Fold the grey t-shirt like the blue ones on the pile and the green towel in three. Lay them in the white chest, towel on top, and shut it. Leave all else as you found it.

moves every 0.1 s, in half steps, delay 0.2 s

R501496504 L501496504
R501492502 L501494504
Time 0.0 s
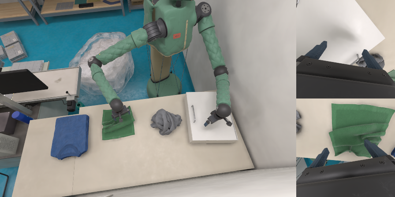C562 R439788359500600500411500455110e379748471 L611775342500600500411500455110e651767452

R501484502e500478487 L501486502e490482493
R501474502e502466488 L501474502e490468493
R501464504e502456488 L501462504e490458493
R501456504e500450487 L501456504e490452493
R501446504e500448485 L501448502e488446490
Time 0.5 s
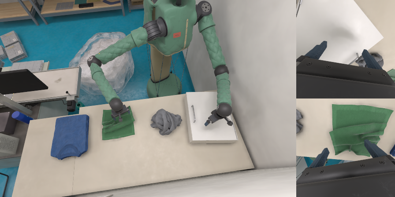C562 R439784359500600500411500455110e379745471 L611771342500600500411500455110e651765452

R501444502e500446485 L499444502e488444490
R501452502e500448485 L499452502e490448491
R501456502e500450485 L501456502e490452493
R501460502e502450488 L501460502e490454493
R501456502e502448488 L501456504e490452493
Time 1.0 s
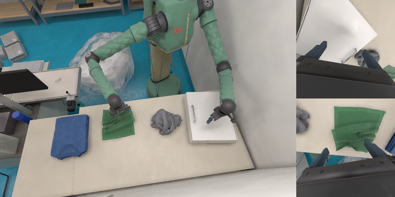C562 R439771360500600500411500455110e379734471 L611759342500600500411500454110e651753452

R501456504e502450488 L501456504e490452493
R501454504e500448487 L501454504e490450493
R501456504e500446487 L501456502e490450493
R501458502e500448485 L501458502e490452493
R501456502e500450485 L501458504e488452492
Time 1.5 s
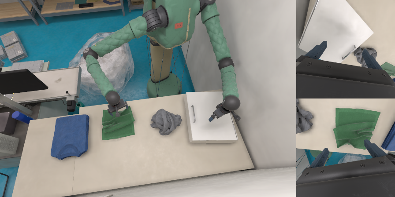C562 R438760359500600500411500455110e379723471 L611747342500600500411500455110e651742452

R501456502e502450486 L501458504e488452492
R501456504e500448485 L501456502e490450493
R501458504e500448487 L501456502e490450491
R503458505e500450485 L501460504e488452492
R503456503e500448485 L501456504e488450492
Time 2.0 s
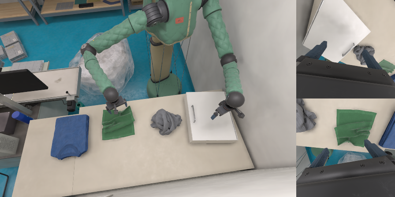C562 R438749359500600500411500455110e379712471 L611736341500600500411500455110e651731452

R501456502e500448485 L501456504e488450492
R501462504e500448487 L501462502e490452493
R501470504e500450487 L501472502e489458495
R501482504e500466485 L501484504e487472494
R501492502
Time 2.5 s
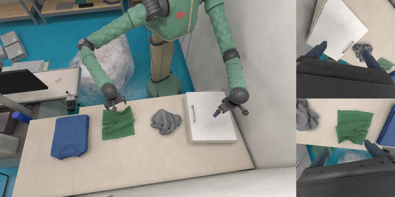C562 R439739359500600500411500455110e379701471 L611726341500600500411500455110e651720452

hold
hold
hold
hold
B500499500
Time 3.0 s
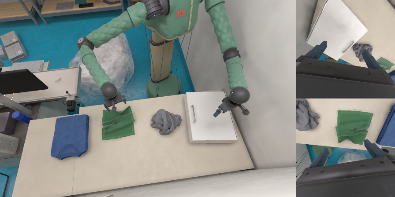C562 R439738359500600500411500455110e379698471 L611725341500600500411500455110e651718453

B500496498
B500491495
B499485493
B499480491
B499475488
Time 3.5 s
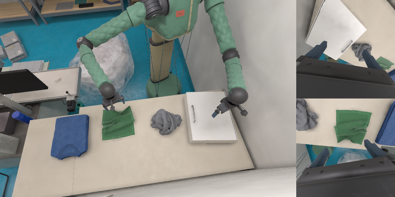C562 R435737359500600500410500456110e377698471 L607725340500600500410500455110e648718451

B499471486
B498467484
B498465483
B498463482
B498461481
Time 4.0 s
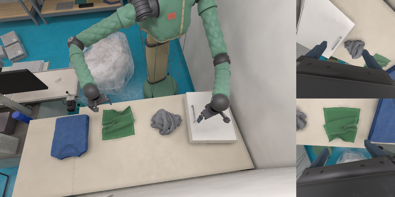C562 R410738359500600500408500460110e360698474 L581725331500600500408500460110e630718440

B498460480
B498461480
B498461481
B498462482
B498465483
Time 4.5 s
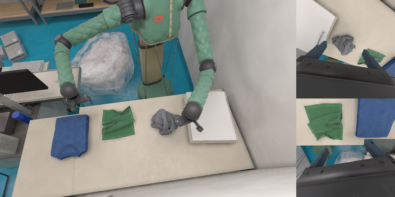C562 R376738361500600500406500467110e336698480 L545725321500600500406500467110e602718427

B499468484
B499472486
B499475488
B499480490
B499485492
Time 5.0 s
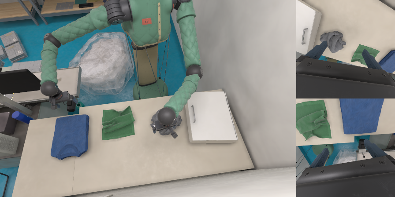C562 R349738365500600500404500473110e314698486 L515725314500600500404500473110e578718416

B500491496
B500496498
hold
B500499500
B500498499
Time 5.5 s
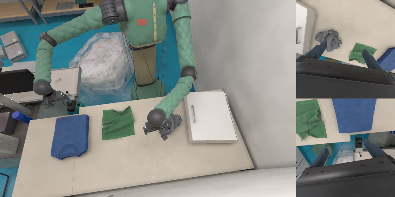C562 R340738367500600500403500475110e306698488 L504725312500600500403500475110e568718413

B500497499
B500496498
B500495498
B500494497
B500493497
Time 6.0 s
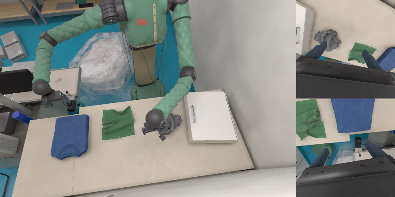C562 R337738367500600500403500476110e304698489 L501725312500600500403500475110e565718412

B500492496
B499492496
B499492496
B500491496
B500490495
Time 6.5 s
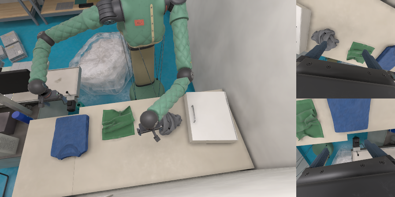C562 R331738368500600500403500477110e300698490 L495725311500600500403500476110e560718410

B499489495
B499489495
B500489495
B500490494
B500490494
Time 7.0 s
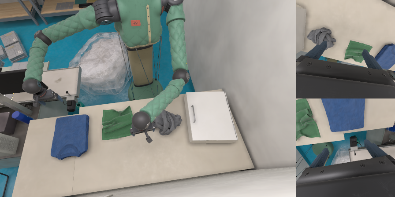C562 R322738370500600500402500479110e294698493 L485725310500600500402500478110e552718408

B500490495
B499490496
B499490496
B500491495
B500491495
